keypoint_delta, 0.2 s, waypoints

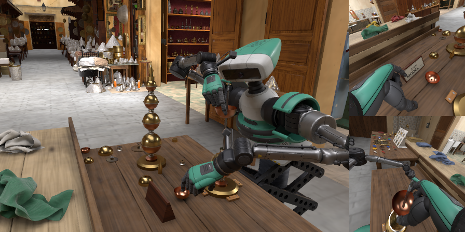R 192 244 926, 41 91 -11, -26 0 -97, 46, tips 15 6 125, 15 88 126, 7 45 62, -11 43 56, -22 42 51. L 83 466 748, -3 91 41, 100 0 8, 50, tips 15 -2 125, 15 -91 126, 7 -44 74, -10 -40 66, -21 -39 59. Base. Camera 578, 1 29 96, 100 -2 0

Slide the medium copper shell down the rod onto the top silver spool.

R500550500496501485503501514t500512500i501489500m500500500r500500500l500500500 L500500500496500500505499501t500500500i500500500m500500500r500500500l500500500 B500500500
